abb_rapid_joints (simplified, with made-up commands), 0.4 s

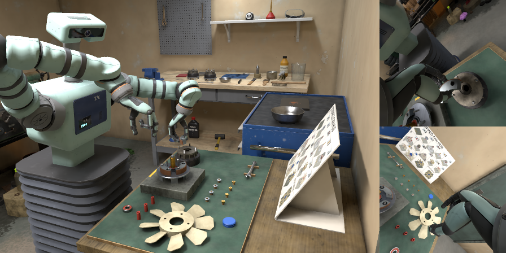R joints 148 76 -120 132 -114 70 -115, 428 -166 275, 0 0 -100, 100 0 0, 31, tips 12 9 104, 13 69 105, 5 37 62. L joints 68 55 -48 112 154 -134 -44, 393 175 128, 27 7 -96, 94 22 28, 16, tips 13 -25 104, 21 -54 105, 4 -54 105. Torso joints 245. Base. Camera 885 -912 583, -37 87 -32, 93 37 -4
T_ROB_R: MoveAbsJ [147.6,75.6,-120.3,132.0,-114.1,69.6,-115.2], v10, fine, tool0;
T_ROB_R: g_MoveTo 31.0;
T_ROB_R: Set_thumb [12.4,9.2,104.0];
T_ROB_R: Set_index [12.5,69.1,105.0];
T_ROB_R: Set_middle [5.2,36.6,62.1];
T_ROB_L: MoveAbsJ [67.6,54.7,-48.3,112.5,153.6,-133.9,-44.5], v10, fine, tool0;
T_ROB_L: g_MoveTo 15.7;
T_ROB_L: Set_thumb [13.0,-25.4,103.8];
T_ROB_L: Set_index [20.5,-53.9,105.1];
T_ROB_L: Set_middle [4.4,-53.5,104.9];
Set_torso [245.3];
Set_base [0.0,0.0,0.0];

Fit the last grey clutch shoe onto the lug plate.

T_ROB_R: MoveAbsJ [147.6,75.6,-120.3,132.1,-114.1,69.6,-115.2], v10, fine, tool0;
T_ROB_R: g_MoveTo 30.8;
T_ROB_R: Set_thumb [12.5,9.1,104.0];
T_ROB_R: Set_index [12.6,68.4,105.0];
T_ROB_L: MoveAbsJ [76.7,50.7,-57.5,109.3,156.2,-134.3,-56.7], v100, fine, tool0;
T_ROB_L: g_MoveTo 1.3;
T_ROB_L: Set_thumb [15.9,-48.7,94.6];
T_ROB_L: Set_index [17.8,-42.1,100.8];
T_ROB_L: Set_middle [4.2,-40.3,98.5];
